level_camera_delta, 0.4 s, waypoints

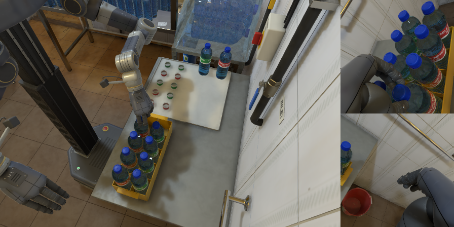R -346 638 181, 0 100 0, 92 0 -40, 96, tips 15 -12 123, 21 106 124, 4 106 125, -13 107 122, -28 104 102. L -126 776 499, 0 100 0, -41 0 91, 21, tips 15 -28 124, 25 -65 126, 6 -63 125, -10 -43 56, -22 -42 51. Base. Camera 995, -1 83 56, 100 1 0

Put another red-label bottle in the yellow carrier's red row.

R500500500500500500500 L500509500500500500488t500501500i500499500m500499500r500500500l500500500 B500500500
